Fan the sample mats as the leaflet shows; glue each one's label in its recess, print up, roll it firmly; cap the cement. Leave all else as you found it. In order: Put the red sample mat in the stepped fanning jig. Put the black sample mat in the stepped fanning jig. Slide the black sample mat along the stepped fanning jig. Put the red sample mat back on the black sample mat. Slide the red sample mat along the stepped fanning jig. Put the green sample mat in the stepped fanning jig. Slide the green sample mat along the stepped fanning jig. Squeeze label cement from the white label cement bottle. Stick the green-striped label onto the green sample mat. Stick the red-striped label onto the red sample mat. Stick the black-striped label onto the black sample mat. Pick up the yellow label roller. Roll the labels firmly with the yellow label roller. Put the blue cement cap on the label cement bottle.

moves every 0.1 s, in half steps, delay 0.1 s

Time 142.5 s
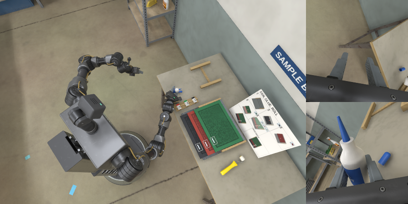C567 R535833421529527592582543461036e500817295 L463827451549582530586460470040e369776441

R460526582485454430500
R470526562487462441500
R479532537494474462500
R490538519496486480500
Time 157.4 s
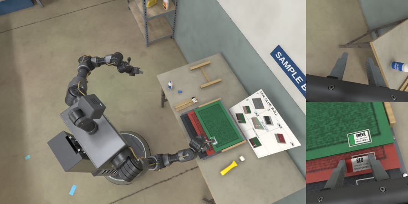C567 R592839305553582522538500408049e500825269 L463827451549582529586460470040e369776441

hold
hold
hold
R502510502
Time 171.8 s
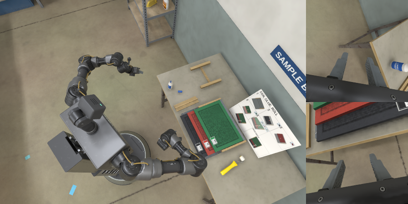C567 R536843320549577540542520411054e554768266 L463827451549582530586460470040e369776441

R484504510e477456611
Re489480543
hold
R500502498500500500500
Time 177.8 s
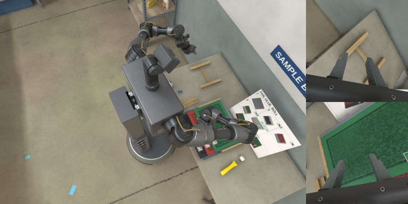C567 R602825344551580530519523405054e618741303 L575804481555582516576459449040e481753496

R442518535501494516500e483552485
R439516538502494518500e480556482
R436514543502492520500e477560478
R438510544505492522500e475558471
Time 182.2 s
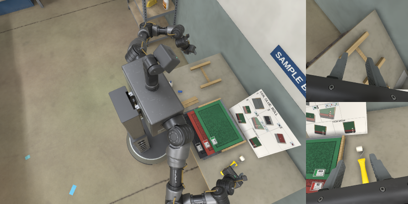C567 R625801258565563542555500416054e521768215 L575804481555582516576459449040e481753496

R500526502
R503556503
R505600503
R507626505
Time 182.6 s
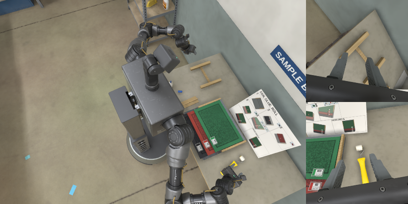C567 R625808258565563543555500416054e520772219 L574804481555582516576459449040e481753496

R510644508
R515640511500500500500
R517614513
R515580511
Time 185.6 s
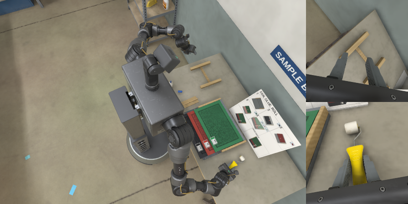C567 R636851265565563543555500416029e531790236 L575804481555582516576459449040e481753496

R494436510519506514500
R488434519539512528500
R480438531558518549500e533482483
R473438545568522567500e548482486
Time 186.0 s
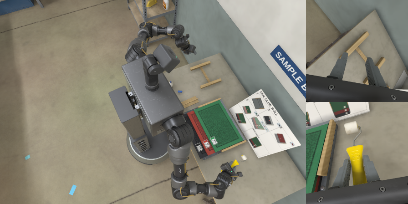C567 R634839267560563550549520415029e531787232 L574804481555582516576459449040e481753496

R467436554569526581500e558478483
R461436557564526587500e559454463
R458434562555528595500e562430446
R452438563546526601500e567416443
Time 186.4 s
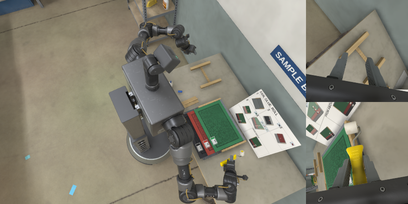C567 R627826279533562571502575434028e544778225 L575804481555582516576460449040e481753496

R452444563535526605500e576416453
R454450561525524605500e581422468
R455458557513524608500e590420479
R458464552503524610500e595424494
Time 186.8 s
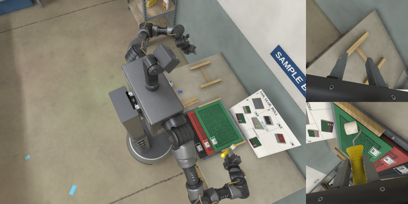C567 R618816291502561579440564452028e558763218 L575804481555582516576460449040e481753496

R462476541494522604500e595430506
R470484531488520595500e588446520
R478494519485516573500e568464522
R486496511486510550500e547480520
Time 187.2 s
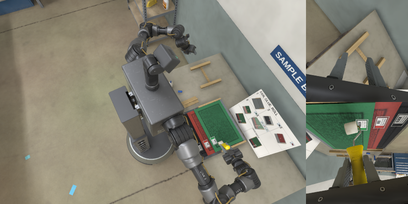C567 R612813297477559577410517460028e572754220 L575804481555582516576460449040e481753496

R493500504491504526500e523492513
R496498501
hold
hold
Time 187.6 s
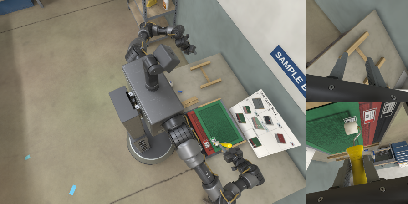C567 R611813298469559575407500462028e578752222 L575804481555582516576460449040e481753496

hold
R500510500
R500518500500502500500e500498500
R500524500e502500502
R502524500e500498502
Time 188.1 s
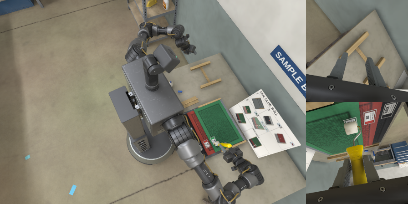C567 R611814298469559575407500462028e578752223 L575804481555582516576459449040e481753496

R500524500
R500522500
hold
R500514498498500498500
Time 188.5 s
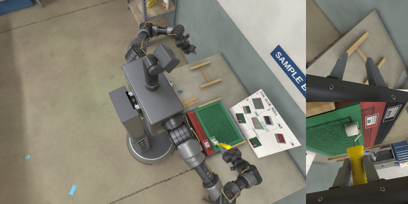C567 R611818299469557576407500463028e579753224 L574804482555582516576459449040e481753496

hold
hold
hold
hold
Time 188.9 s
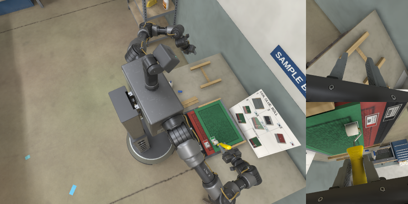C567 R611818298469556577407500463028e579753224 L574804481555582516576459449040e481753496

R496512509
R492512520
R487512527
R488512529
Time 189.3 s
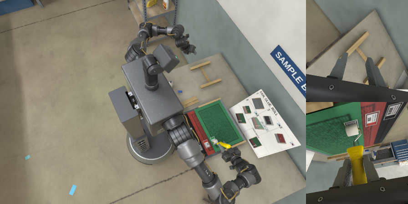C567 R610818301469557576407500463028e579754224 L574804481555582516576459449040e481753496

R486512530
R486510530
R487510527
R491510522
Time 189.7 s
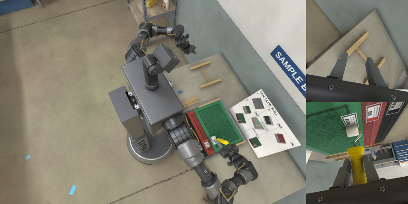C567 R607818307470557576407501463028e578756225 L574804481555582516576459449040e481753496

R495510505
R503510487
R509508474
R510508469
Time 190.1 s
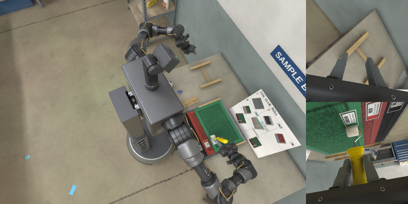C567 R607818307470557577407501463028e578757225 L574804482555582516576459449040e481753496

R512510469
R512510469
R512508469
R510508469
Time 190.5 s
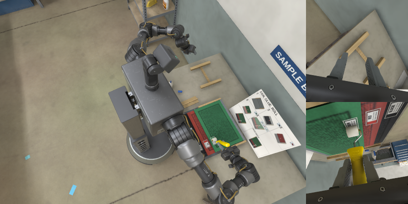C567 R610818302469557577407500463028e578755224 L574804481555582516576459449040e481753496

R511508473
R509506476
R505492485
R496478493
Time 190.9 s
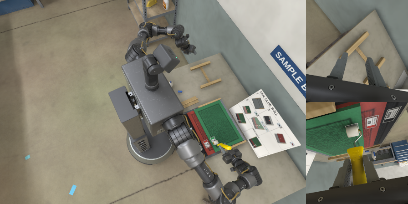C567 R611818297470558576407500463028e579752223 L574804481555582516576459449040e481753496

R470478492
R443490484
R430502480
R437508481
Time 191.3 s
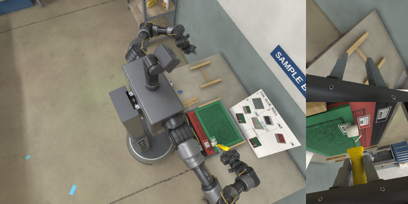C567 R605816295470559575407500463028e575748219 L575804482555582516576459449040e481753496

R459516488
R480522494
R494526499
R496524501
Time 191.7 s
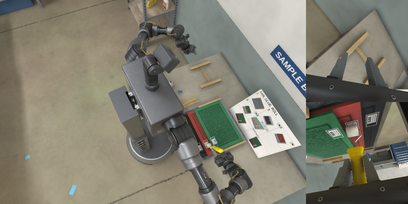C567 R597819293470559575407500463028e570744214 L575804481555582516576459449040e481753496

R498516500
R500510498
hold
hold
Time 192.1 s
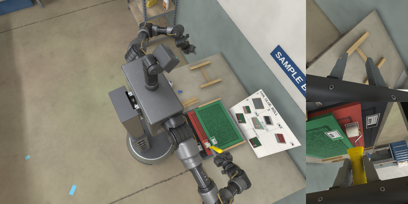C567 R597820293470557577407501463027e570747215 L574804482555582516576459449040e481753496

hold
hold
R500510498
R500512498
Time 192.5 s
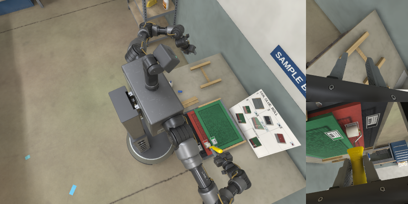C567 R597820293470557577407501463027e570747215 L574804481555582516576459449040e481753496

R497512507
R493512516
R489512527
R488510529
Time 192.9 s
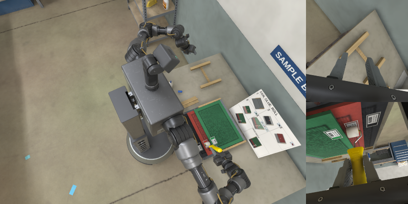C567 R596821295469556577407501463027e570748215 L574804481555582516576459449040e481753496

R486510530
R486510528
R487508525
R490508521
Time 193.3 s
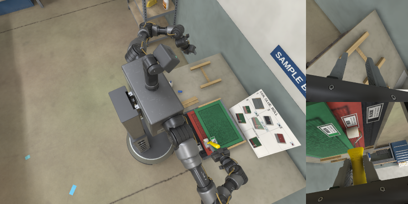C567 R594821301470557577407501463027e569750216 L574804481555582516576459449040e481753496

R495508505
R503508487
R509508474
R510508469
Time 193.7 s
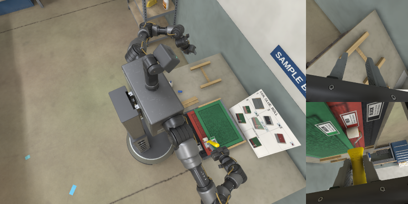C567 R594821301470557577407501463027e569751216 L574804482555582516576459449040e481753496

R511508467
R510508469
R510508469
R510508469
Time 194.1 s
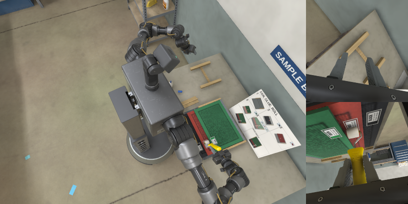C567 R596821295470557577407501463027e569748215 L574804481555582516576459449040e481753496

R510508471
R509504476
R505490485
R496474491
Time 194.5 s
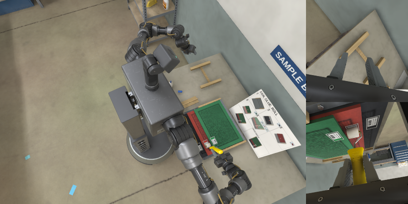C567 R598821291470557576407500463027e570746215 L574804481555582516576459449040e481753496

R469474490
R442488486e473450471
R429502483e467454472
R435508483e473466479
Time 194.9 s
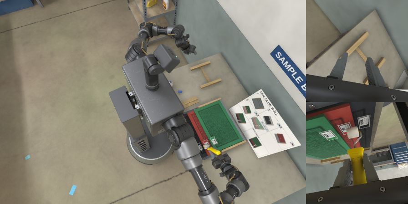C567 R591818289470559575407500463027e568738211 L575804481555582516576459449040e481753496

R458516486e483486489
R478524492e489510498
R493528497e495524503
R498526500
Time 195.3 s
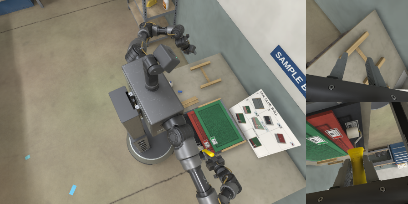C567 R583822287470558575407500463027e564736209 L575804481555582516576459449040e481753496

R500518500
hold
hold
hold
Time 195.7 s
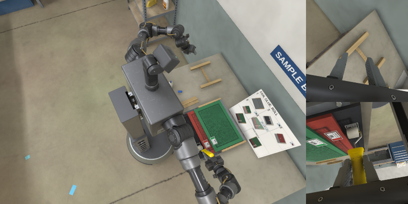C567 R583823287469557576407500463027e563739209 L574804481555582516576459449040e481753496

hold
hold
R500508498
R500510500
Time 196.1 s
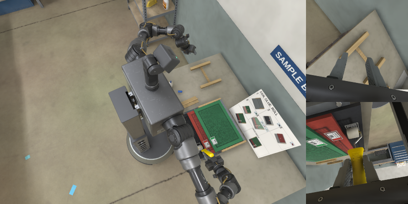C567 R583823287469557576407500463027e563739209 L574804481555582516576459449040e481753496

R497510507
R493510516
R489510525
R488510529
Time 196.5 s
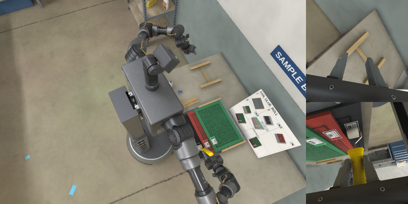C567 R582823290469556577407500463026e563741209 L574804481555582516576459449040e481753496

R488510529
R487510527
R487510525
R490510521
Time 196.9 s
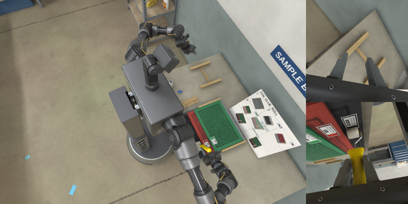C567 R580823295470556577407501463026e562743210 L574804482555582516576459449040e481753496

R497508503
R503508485
R509508474
R510508469
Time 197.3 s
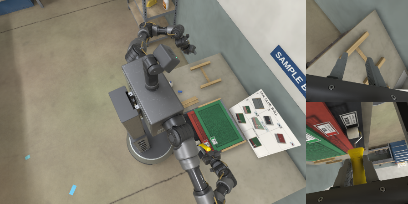C567 R580823295470556577407501463026e562744210 L574804482555582516576459449040e481753496

R512510469
R512510469
R512510469
R512508469
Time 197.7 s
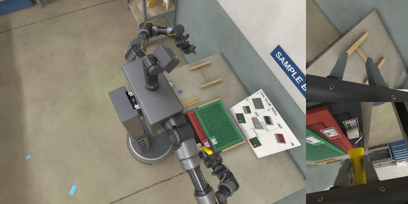C567 R582823290469556577407500463026e563741209 L574804481555582516576459449040e481753496

R510510471
R509508476
R506498482
R504486491
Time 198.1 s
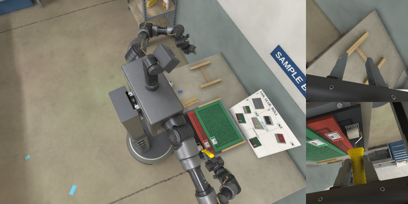C567 R583823286469556577407500463026e563739209 L574804481555582516576459449040e481753496

R500476498
R498470500
R498480500
hold
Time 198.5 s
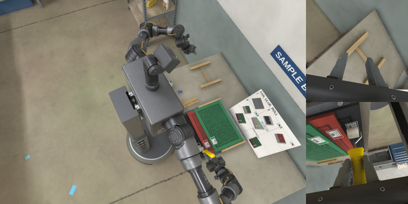C567 R584818285470559575407500463026e565731208 L575804481555582516576459449040e481753496

hold
R500500500
hold
hold
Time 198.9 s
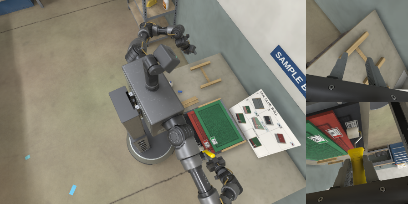C567 R584818285470559575407500463026e565731208 L575804481555582516576460449040e481753496

R494502511
R492506522
R492514522
R495520513
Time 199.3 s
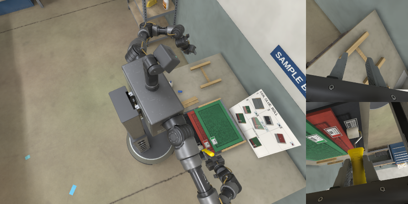C567 R583819288470559575407500463026e565733208 L575804481555582516576460449040e481753496

R497524505
R500522500
R505516493
R507510484
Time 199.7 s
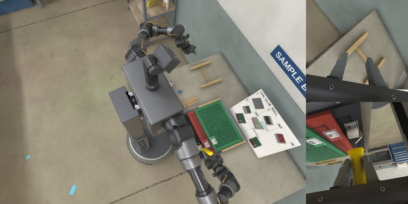C567 R582823289469558576407500463026e564738209 L575804481555582516576459449040e481753496

R509508478
R511508475
R511508475
R509504478
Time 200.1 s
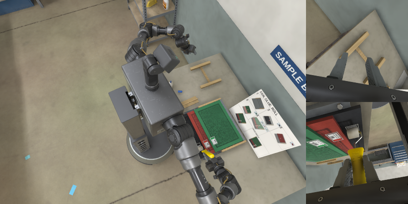C567 R584823285469557576407500462026e564738209 L574804481555582516576459449040e481753496

R505490485
R505474497
R516466517
R532470534
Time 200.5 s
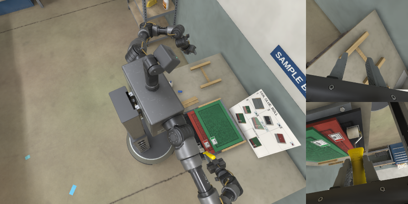C567 R585820283470559575407500463026e565733208 L575804481555582516576460449040e481753496

R547482547
R552494552
R544506544
R529514531
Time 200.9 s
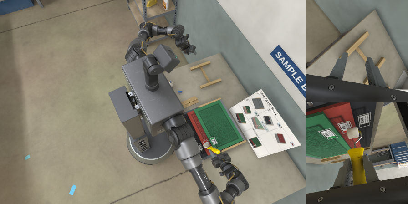C567 R594817292470559575407500463026e568738211 L575804481555582516576460449040e481753496

R514522515
R503526503
R502518491
R506510482
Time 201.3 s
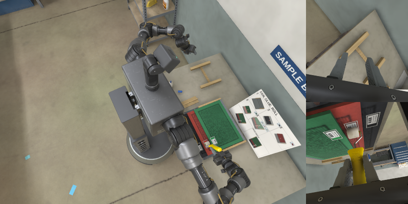C567 R596821295470558576407500463026e570747215 L575804481555582516576459449040e481753496

R509508478
R511508475
R511508475
R509504478
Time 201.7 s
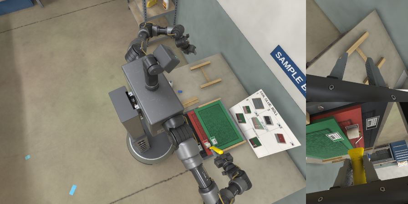C567 R598821291469557576407500462026e571746215 L574804481555582516576459449040e481753496

R505490487
R505474497
R516466517
R531470532
